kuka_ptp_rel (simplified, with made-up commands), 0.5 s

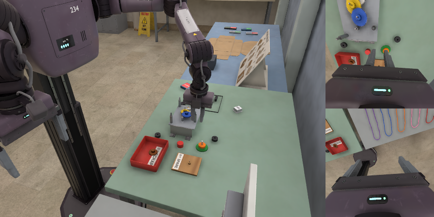R joints -16 127 18 114 -72 31 131, 418 -359 359, 0 0 -100, 0 -100 0, 110. L joints 90 32 -113 80 -67 4 61, 536 192 122, -1 0 -100, 98 22 -1, 24. Torso joints 865. Base. Camera 845 -512 711, -46 68 -58, 85 53 -5

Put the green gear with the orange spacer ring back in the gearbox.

R: PTP_REL {A1 0.15, A2 -0.06, A3 0.00, A4 0.17, A5 -0.06, A6 -0.04, A7 0.09}
L: PTP_REL {A1 -7.25, A2 -12.40, A3 -1.45, A4 -19.57, A5 4.09, A6 3.05, A7 -4.73}
